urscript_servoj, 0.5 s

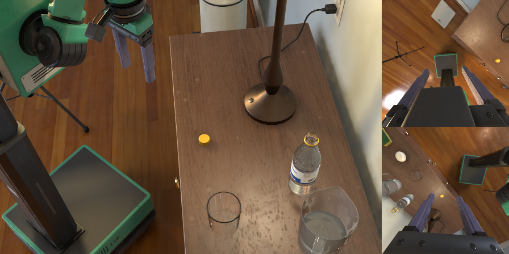R joints 144 -7 49 105 23 103 50, 83 -447 416, -2 0 -100, -2 100 0, 54. L joints 150 5 -105 68 148 -105 63, 390 -18 422, 0 0 -100, 0 -100 0, 80. Torso joints 720. Camera -325 -984 1098, 43 43 -80, 65 -76 -6
servoj([2.5050, -0.1142, 0.8576, 1.8337, 0.3983, 1.7920, 0.8661]) # right
rq_move(83) # right
servoj([2.6095, 0.0815, -1.8359, 1.1925, 2.5880, -1.8318, 1.1056]) # left
rq_move(0) # left
set_torso([0.720])

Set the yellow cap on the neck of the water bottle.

servoj([2.2703, -0.2629, 1.0900, 2.1172, 0.5640, 1.5781, 0.8995]) # right
servoj([2.6114, 0.0838, -1.8358, 1.1975, 2.5891, -1.8296, 1.1074]) # left
